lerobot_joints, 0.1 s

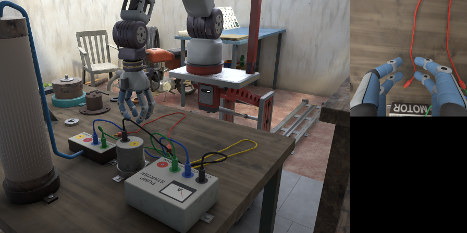R joints -8 37 112 0 32 -89, 782 71 42, -2 0 -100, -11 99 0, 24, tips 18 -20 146, 18 20 146, -18 20 147, -18 -20 146. Torso joints 421. Camera 1405 702 395, -73 -57 -38, -61 80 -1
{"j1.pos": -7.9, "j2.pos": 37.1, "j3.pos": 111.9, "j4.pos": 0.3, "j5.pos": 32.2, "j6.pos": -88.9, "grip.pos": 19, "thumb_x.pos": 18.3, "thumb_y.pos": -19.8, "thumb_z.pos": 146.5, "index_x.pos": 18.4, "index_y.pos": 20.3, "index_z.pos": 146.2, "middle_x.pos": -18.4, "middle_y.pos": 19.7, "middle_z.pos": 146.7, "ring_x.pos": -18.4, "ring_y.pos": -20.2, "ring_z.pos": 146.3, "t1.pos": 421.4}

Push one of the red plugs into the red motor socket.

{"j1.pos": -7.6, "j2.pos": 40.4, "j3.pos": 103.9, "j4.pos": 0.3, "j5.pos": 37.5, "j6.pos": -86.1, "grip.pos": 19, "thumb_x.pos": 18.3, "thumb_y.pos": -19.7, "thumb_z.pos": 146.4, "index_x.pos": 18.4, "index_y.pos": 20.3, "index_z.pos": 146.1, "middle_x.pos": -18.4, "middle_y.pos": 20.2, "middle_z.pos": 146.6, "ring_x.pos": -18.4, "ring_y.pos": -20.4, "ring_z.pos": 146.2, "t1.pos": 421.3}
